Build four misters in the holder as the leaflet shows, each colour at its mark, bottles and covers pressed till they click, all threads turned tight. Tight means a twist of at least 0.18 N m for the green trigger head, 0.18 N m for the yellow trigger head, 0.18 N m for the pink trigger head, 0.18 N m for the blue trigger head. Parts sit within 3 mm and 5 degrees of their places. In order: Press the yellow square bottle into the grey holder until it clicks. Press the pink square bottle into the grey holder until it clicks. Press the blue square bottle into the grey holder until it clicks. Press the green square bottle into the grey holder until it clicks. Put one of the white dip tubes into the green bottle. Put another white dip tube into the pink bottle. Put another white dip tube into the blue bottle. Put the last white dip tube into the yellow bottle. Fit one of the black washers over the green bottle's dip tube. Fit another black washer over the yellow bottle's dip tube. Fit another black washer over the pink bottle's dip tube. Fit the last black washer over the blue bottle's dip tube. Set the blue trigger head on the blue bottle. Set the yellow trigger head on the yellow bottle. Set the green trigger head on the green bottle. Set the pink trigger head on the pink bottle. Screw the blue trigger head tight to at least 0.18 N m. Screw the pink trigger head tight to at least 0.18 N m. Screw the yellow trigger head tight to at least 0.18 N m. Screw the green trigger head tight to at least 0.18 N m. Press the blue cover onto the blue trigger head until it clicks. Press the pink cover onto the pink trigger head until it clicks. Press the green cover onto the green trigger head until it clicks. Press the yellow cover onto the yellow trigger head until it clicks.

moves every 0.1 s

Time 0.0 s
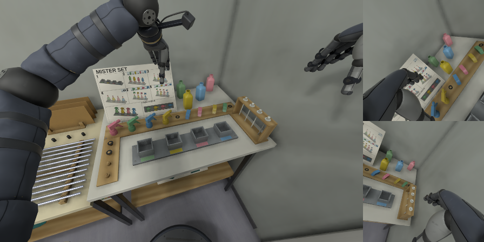C544 R590534322500600500506500600096t515488623i521606624m504606625r487607622l472604602e634531250 L484551366500600500494500400096t515512623i521394624m504394625r487393622l472396602e416536311 E503544

hold
B500500506
B500500521
L499500500 B500500536
R497499501 B500500542
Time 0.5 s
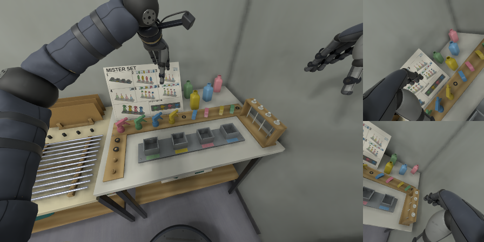C544 R590534322500600500506500600096t515488623i521606624m504606625r487607622l472604602e634531248 L484551366500600500494500400096t515512623i521394624m504394625r487393622l472396602e417536312 E503544

L497500500 B500500535
B500500519
B503500510
R504501498 L504500499 B509500517
R501501501 B515500534
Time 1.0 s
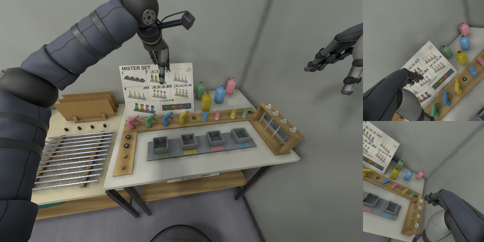C543 R590534322500600500506500600096t515488623i521606624m504606625r487607622l472604602e633531249 L484550366500600500494500400096t515512623i521394624m504394625r487393622l472396602e416536312 E503544

L497502504 B521501549
L494502504 B526501560
R497500502 B530502566
R499500500 B531502570
R500500500 B531502571
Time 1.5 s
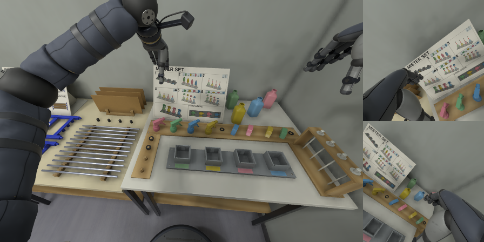C544 R589534323500600500506500600096t515488623i521606624m504606625r487607622l472604602e634531245 L484551366500600500494500400096t515512623i521394624m504394625r487393622l472396602e418536311 E503544

B530502567
B528502561
B523501552
B517501539
R502499496 B511500525
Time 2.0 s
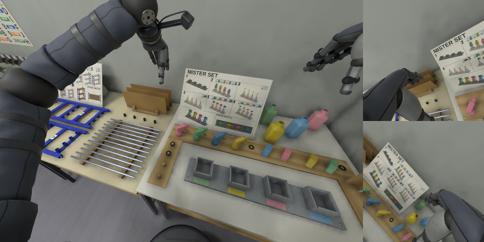C544 R589534323500600499506501600096t515488623i521606624m504606625r487607622l472604602e634531248 L484551366500600500494500400096t515512623i521394624m504394625r487393622l472396602e417536310 E503544

L502498496
R502499497 L503499497
hold
hold
hold
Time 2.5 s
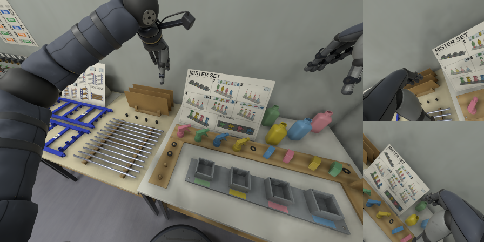C544 R590534322500600500506500600096t515488623i521606624m504606625r487607622l472604602e634531250 L485551366500600500494500400096t515512623i521394624m504394625r487393622l472396602e416536311 E503544

L499500501
hold
hold
hold
hold
E498501
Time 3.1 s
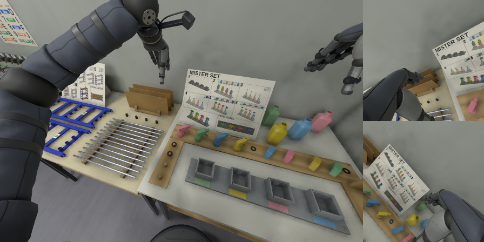C544 R590534322500600500506500600096t515488623i521606624m504606625r487607622l472604602e634531250 L485551366500600500494500400096t515512623i521394624m504394625r487393622l472396602e416536311 E503544

E481507
E452517
E419528
E397535
E393536
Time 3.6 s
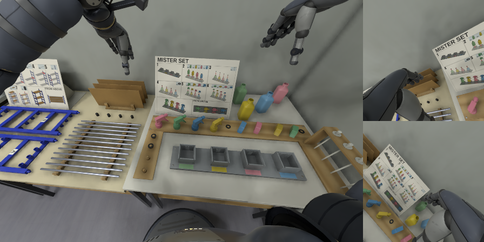C549 R559531345500600500478500597096t515488623i521606624m504606625r487607622l472604602e622529288 L446549357500600500522500403096t515512623i521394624m504394625r487393622l472396602e396534285 E487550

E411531
E443520
hold
hold
hold
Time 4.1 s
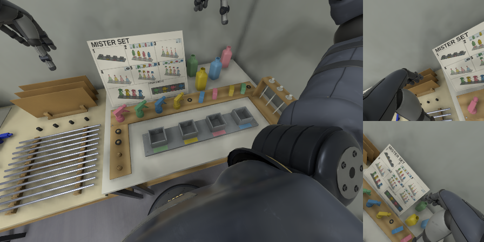C555 R520529359500600500448500586096t515488623i521606624m504606625r487607622l472604602e598526324 L409546336500600500552500414096t515512623i521394624m504394625r487393622l472396602e383531251 E469556

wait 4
Rr500499500
Ri501500500m501500500r500480501l501492504
Ri502500500m502500500r501448487l503463506
Ri502500500r502438457l507439486
Rr502459447l506447460
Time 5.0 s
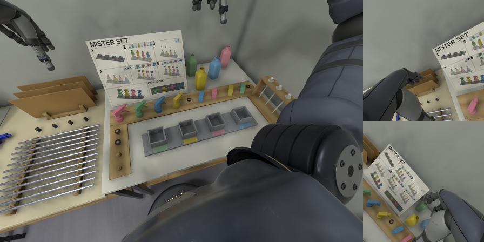C556 R520529359500600500448500586096t515488623i523605624m506606625r488553606l475564607e597526325 L408546335500600500552500415096t515512623i521394624m504394625r487393622l472396602e383531251 E469556

Rl504474456
Rr501499488l500497474
Rr500500498l500500492
Rr500500498l501500498
R499500499r500500496l501500496
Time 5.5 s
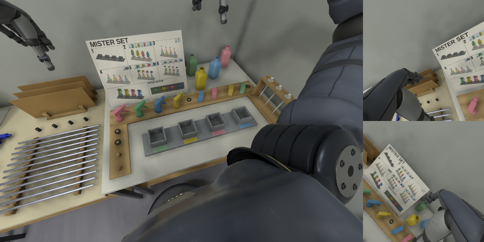C556 R520529359500600500448500586096t515488623i523606624m506606625r490540568l479538563e597526325 L409546335500600500552500415096t515512623i521394624m504394625r487393622l472396602e383531251 E469556

R497501499499499502500r500500498l500501497
R494502497497498503500r500500499l500500498
R491502496495497505500l500500499
R487502494494496507500
R484502492493495508500
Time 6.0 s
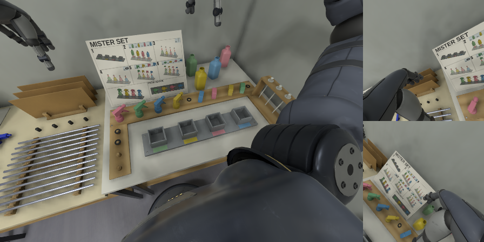C556 R514530357491599492444502583096t515488623i523606624m506606625r490540567l479539560e597527325 L409546335500600500552500415096t515512623i521394624m504394625r487393622l472396602e383531251 E469556

R482502491492494510500e498508504
R480501489490494512500e498511505
R479499488487494514500e498511505
R477496486486493516500e499511504
R477494485484494518500e498512504
